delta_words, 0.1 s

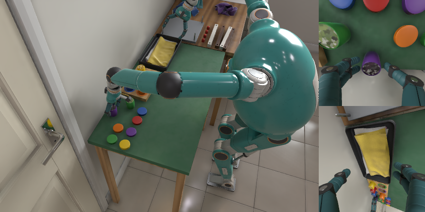R 88 872 1325, -48 86 -17, 82 38 -43, 100, tips 0 -59 146, 12 58 147, -12 57 147. L -216 966 808, -18 98 7, -33 0 -94, 53, tips 0 36 145, 12 -35 146, -12 -35 146. Base. Camera 1009, 1 76 65, 100 -1 0

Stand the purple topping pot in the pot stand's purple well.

R right 0 open 1t500500500i500500500m500500500 L right 0 close 2t500498500i500502500m500502500 B500500500
